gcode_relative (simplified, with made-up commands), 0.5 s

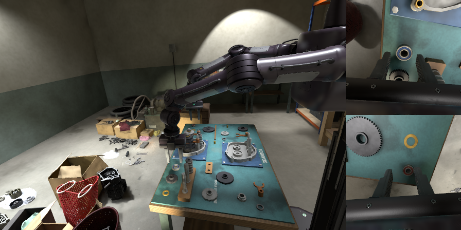R 609 -285 69, 0 0 -100, 97 25 0, 39. L 641 155 47, 0 0 -100, -100 -8 0, 46. Base. Camera 439 776 508, 27 -90 -35, -96 -25 -10

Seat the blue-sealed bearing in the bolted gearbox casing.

T1 G91 G1 X16.5 Y-17.9 Z-20.5 A-0.1 B0.0 C-12.5 S39.0
